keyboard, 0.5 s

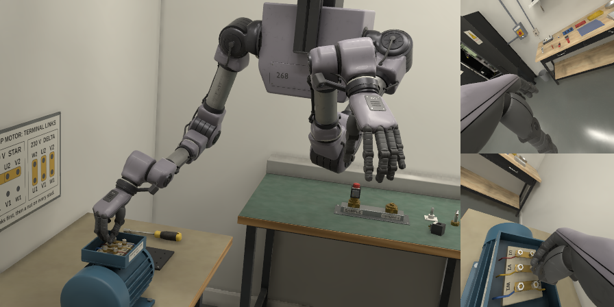R -287 666 1492, 0 100 0, -69 0 -72, 0, tips 14 44 122, 21 53 123, 5 51 123, -12 43 56, -28 40 51. L 270 284 1053, 0 100 0, -24 0 97, 96, tips 15 12 123, 26 -105 124, 5 -106 125, -16 -106 122, -40 -102 103. Base. Camera 883, 2 26 97, 100 -7 0

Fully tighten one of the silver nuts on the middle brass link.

R> e23 thumb 0 1 0 index 1 -1 0 middle 0 -1 0
